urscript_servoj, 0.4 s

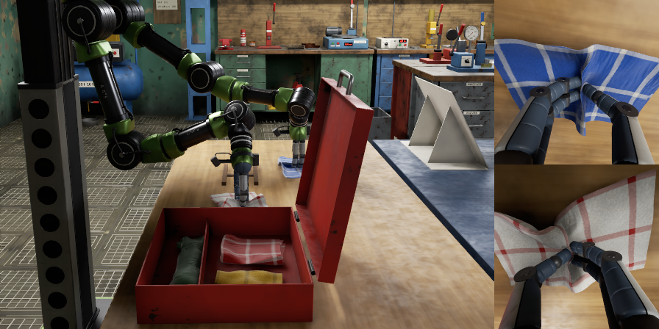R joints 7 8 106 -40 -101 -115, 502 -343 16, 0 0 -100, -9 100 0, 0, tips 0 -16 143, 12 -1 144, -12 -3 144. L joints -23 53 32 -36 -103 -66, 686 34 17, 0 0 -100, -7 100 0, 0, tips 0 17 144, 12 -1 145, -12 1 146. Torso joints 608. Base. Camera 517 -1877 545, 0 96 -27, 100 0 0
servoj([0.1227, 0.1380, 1.8547, -0.6958, -1.7582, -2.0030]) # right
rq_move(255) # right
set_thumb([0.000, -0.016, 0.143]) # right
set_index([0.012, -0.001, 0.144]) # right
set_middle([-0.012, -0.003, 0.144]) # right
servoj([-0.4001, 0.9287, 0.5616, -0.6335, -1.7998, -1.1495]) # left
rq_move(255) # left
set_thumb([0.000, 0.017, 0.144]) # left
set_index([0.012, -0.001, 0.145]) # left
set_middle([-0.012, 0.001, 0.146]) # left
set_torso([0.608])
set_base([0.000, 0.000, 0.0000])

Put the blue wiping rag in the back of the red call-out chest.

servoj([0.1238, 0.1358, 1.8625, -0.6932, -1.7630, -2.0082]) # right
set_thumb([0.000, -0.005, 0.139]) # right
set_index([0.012, -0.009, 0.141]) # right
set_middle([-0.012, -0.009, 0.140]) # right
servoj([-0.4002, 0.9170, 0.5864, -0.6324, -1.8109, -1.1593]) # left
set_thumb([0.000, 0.004, 0.139]) # left
set_index([0.012, 0.007, 0.141]) # left
set_middle([-0.012, 0.010, 0.141]) # left
set_torso([0.622])
set_base([0.000, 0.000, 0.0001])
